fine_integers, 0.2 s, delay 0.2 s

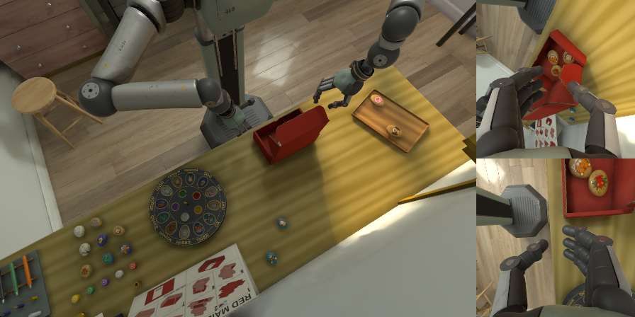R 376 -159 146, -1 31 -95, 100 2 -1, 23, tips 0 -21 145, 23 20 147, 0 20 147, -23 19 146. L 491 131 240, -17 -35 -92, 81 49 -33, 39, tips 0 29 145, 23 -28 147, 0 -28 147, -23 -28 147. Base. Camera 774 -355 976, -31 13 -94, 48 88 -4
37565,-15913,14557,-20296,-20585,-3159,2335,0,-2130,14455,2303,1953,14651,0,1975,14679,-2303,1946,14639,49111,13123,23978,14619,26951,-6166,3939,0,2950,14498,2303,-2794,14696,0,-2759,14658,-2303,-2804,14651,0,0,0

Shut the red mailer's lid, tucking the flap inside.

37541,-16246,14599,-20297,-20607,-3089,2403,0,-2153,14466,2303,1994,14655,0,1989,14674,-2303,1959,14634,53101,7252,27472,20185,25228,-4196,3962,0,2965,14492,2303,-2806,14690,0,-2771,14652,-2303,-2757,14642,-1,19,-3
